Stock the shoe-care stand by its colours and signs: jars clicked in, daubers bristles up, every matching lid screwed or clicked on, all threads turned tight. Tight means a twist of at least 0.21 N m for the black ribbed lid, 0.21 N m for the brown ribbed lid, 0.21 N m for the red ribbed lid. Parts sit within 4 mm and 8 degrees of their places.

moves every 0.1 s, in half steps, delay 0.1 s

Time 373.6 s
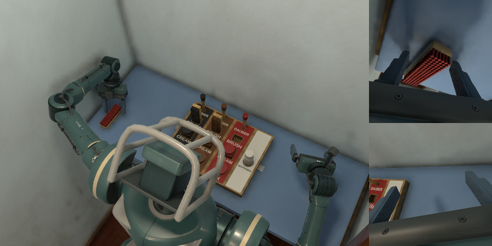C558 R588812415504555584597520483110e567831315 L405841481492590458598500482068e380767439

hold
L500500500500500500460
L500500500500500500460
L500500500500500500460
hold
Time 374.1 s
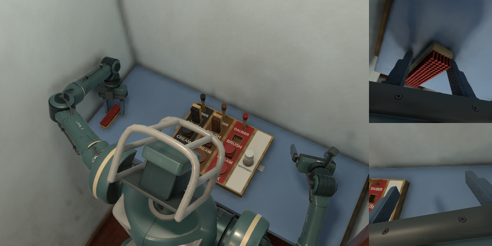C558 R588813415504555584597520483110e567831315 L405841481492590458598500482048e380767439

hold
hold
hold
hold
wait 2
L511482498503500498500
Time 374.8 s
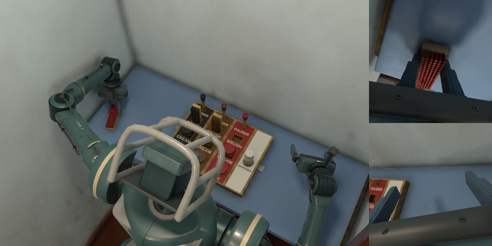C558 R588813415504555584597520483110e567831315 L405841481492590458598500482033e380767439

L524462493507500496500
L550450486515502491500
L574448479522504486500
L588452475526506484500
L591458473526506482500
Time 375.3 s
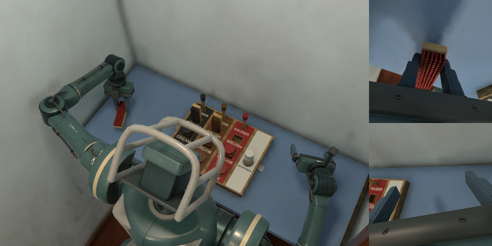C558 R588813415504555584597520483110e567831315 L421829477500596474597494478033e373765433

L592460474528504481500
L592460474529504482500
L594460473528506485500
L594460473528506485500e508488505
L592460474530506484500e513484511
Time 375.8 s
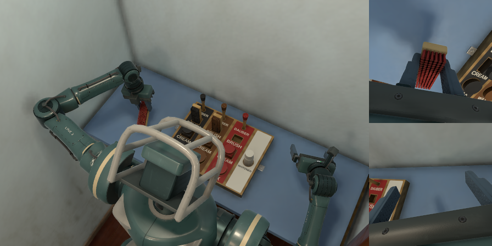C558 R588812416504555584597520483110e567831315 L444819470514599498595486471033e371764432

L592458474530506484500
L592458474528506485500
L594458473529506487500
L594458473530504488500
L592456474532504487500e560472541
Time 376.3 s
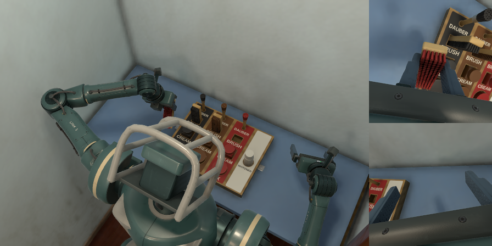C558 R588813415504555584597520483110e566831315 L472806462528592528591484461033e381759440

L592456474532506487500
L591454473530506488500
L591456473530504488500
L591456473533502489500
L591454473534502491500e613462527
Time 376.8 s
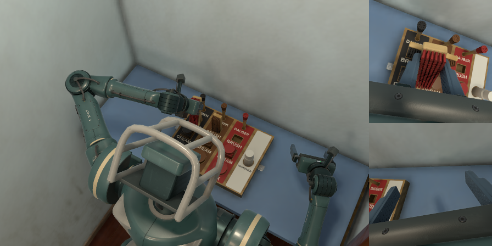C558 R588812416504555584597519483110e567831315 L497794454539576552587488453033e405751451

L593454472533504492500e617458515
L593458472533502492500
L591466473531502490500
L587492473533502492500
L578524474529502494500
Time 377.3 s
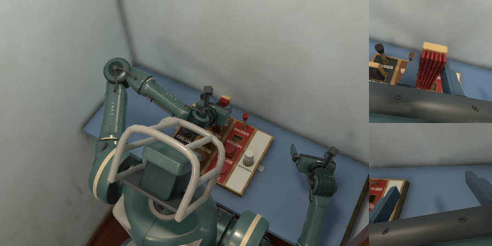C558 R588812415504555584597520483110e567831315 L522786446545553572586497449033e439743452

L556558480520502495500
L530584488511500495500
L511598495
L502598499
L500578500
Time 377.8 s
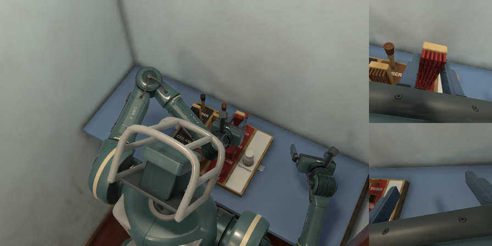C558 R588813416504555584597520483110e567831315 L531807443547544577586500448033e455756451

L499554498
L498526501
hold
hold
hold
L502508499501502502500
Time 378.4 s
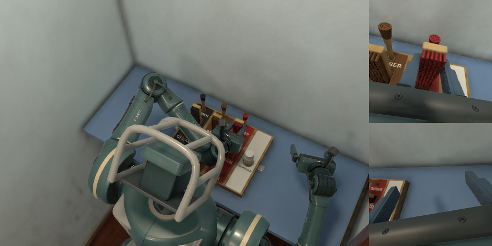C558 R588813415504555584597520483110e567831315 L531815443547544577586499448033e456760451

L501520497
L498526497e508510498
L497526495e510510497
L498522497
L499518498
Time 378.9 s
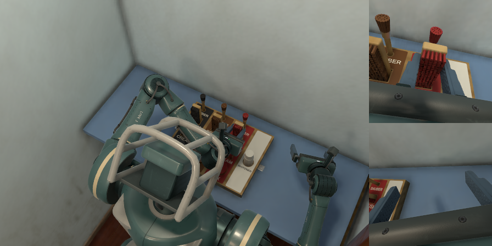C558 R588813415504555584597520483110e567831316 L531820443547543577585500448033e459763450

hold
hold
hold
L499502498498500501515
hold
L499502498
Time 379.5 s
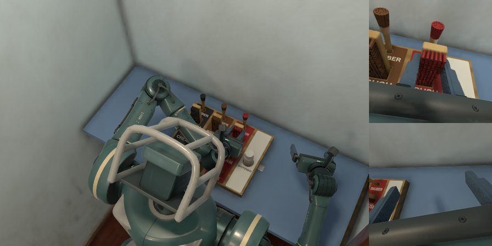C558 R588813416504555584597520483110e567831316 L531822443547544577585500448036e459764450

hold
hold
hold
L490490483
L478478464
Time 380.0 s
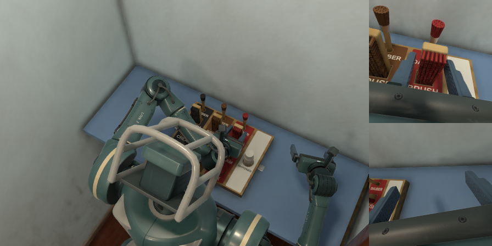C558 R588813416504555584597520483110e567831316 L530822442547544577585500448048e459764450

L473472456
L472468461
L467464485
L458460512500500500532
L440460532
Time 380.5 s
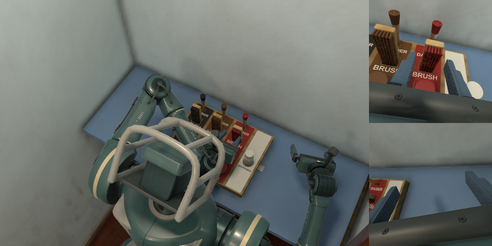C558 R588813415504555584597520483110e567831316 L523814434547544576585500448048e458761450

L423460542
L414464548
L433476536
L470488516
L496498505501498502500
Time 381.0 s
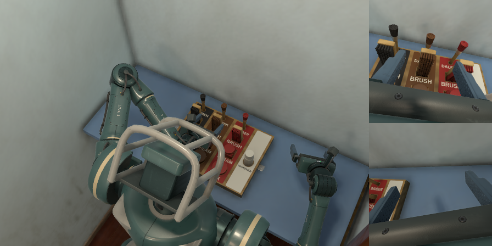C558 R588812416504555584597520483110e567831316 L503804444547544576585500447080e431752455

hold
hold
L517504490496500500480
L538506482492500502500
L559512474487498506500e569500491
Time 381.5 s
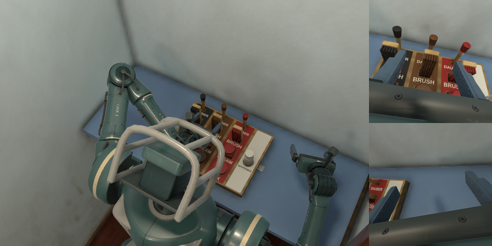C558 R588812416504555584597520483110e567831316 L506805443546546576585500448070e436752455

L572518465484498508500
L574530464484500508500
L565540468485500507500
L543540478490500503500
L523534491494500501500
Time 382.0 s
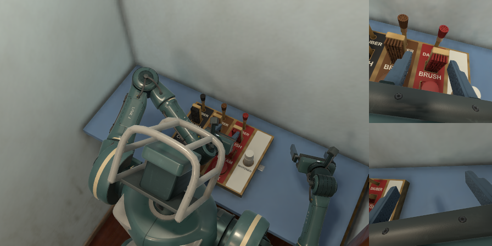C558 R588813416504555584597520483110e567831316 L524812434542559569586499449060e455757451

L510528505
L510520517
L514518522
L512520523
L511518522
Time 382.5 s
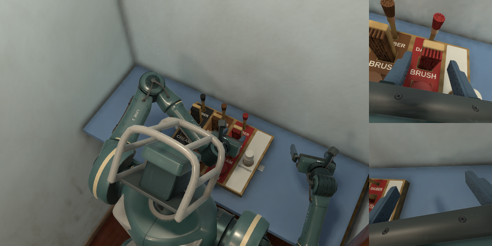C558 R588813415504555584597520483110e567831316 L528819437541560568586498449060e455761451

L510514517
L506508510
hold
L500500500
L500500500500500500460
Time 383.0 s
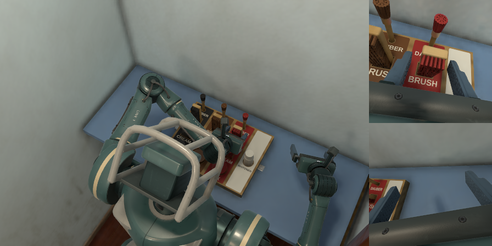C558 R588813415504555584597520483110e567831316 L529822441542560568586498449060e455762451

L500500500500500500460
L500500500500500500460
L500500500500500500460
L500500500500500500462
hold
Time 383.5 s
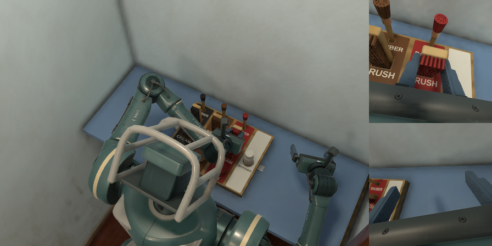C558 R588813415504555584597520483110e567831316 L529822441542560568586498449033e455762451

hold
hold
L500500500497500502500
L503500501495502503500
L503500501493502504500
L501498502491500505500
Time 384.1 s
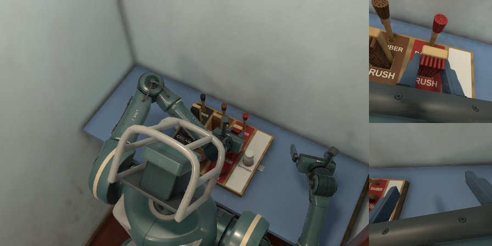C558 R588813416504555584597520483110e567831316 L530822441541563566586499449033e454761452

L500498500491500505500
L500498500491502505500
L500500500491502505500
L499502498494502506500
L498502497496500505500
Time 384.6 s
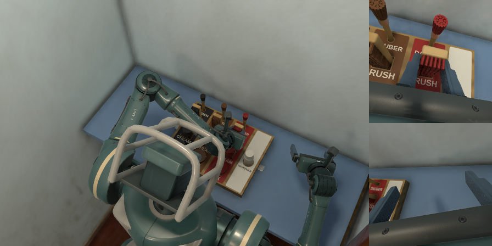C558 R588813416504555584597520483110e567831316 L530821442539568562586499448033e453760452

hold
hold
L497502495498502501527
hold
hold
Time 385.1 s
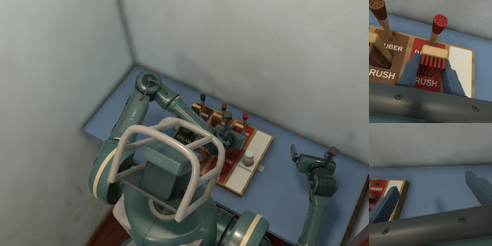C558 R588813416504555584597520483110e567831316 L530822441538569562585499448039e452760452

hold
hold
hold
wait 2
L493486488
L484468474
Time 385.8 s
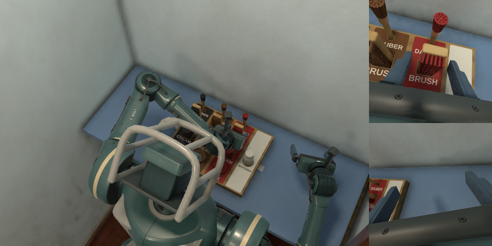C558 R588813416504555584597520483110e567831316 L530821441538569561585499448060e452759452

L479448466
L477434467
L477424488
L473422514
L458438539
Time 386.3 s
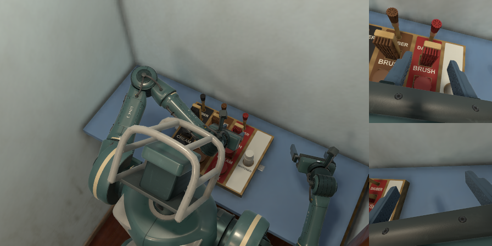C558 R588813415504555584597520483110e567831316 L525807435538569561585499448060e450752452

L446456557
L440466562
L442472559e404488500
L455478546
L470486532
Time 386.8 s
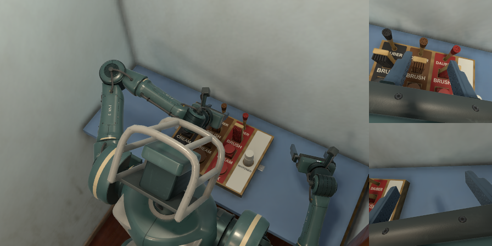C558 R588812416504554584597520483110e567831315 L509793450538569561585499448060e421746453

L484494517
hold
hold
hold
hold
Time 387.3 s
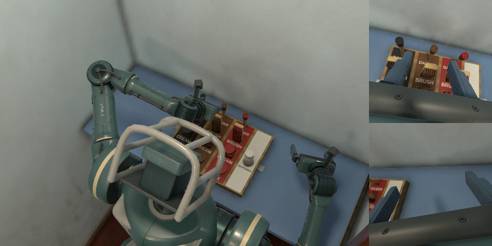C558 R588813415504555584597520483110e566831315 L506792453538569561585499448060e418746453

hold
hold
hold
hold
hold
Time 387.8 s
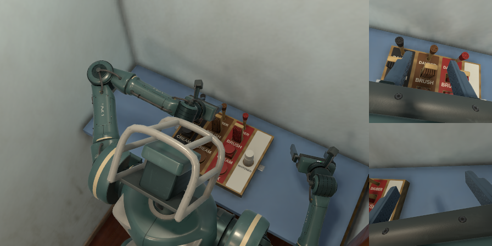C558 R588813416504555584597520483110e567831315 L506792453538569561585499448060e418746453

done
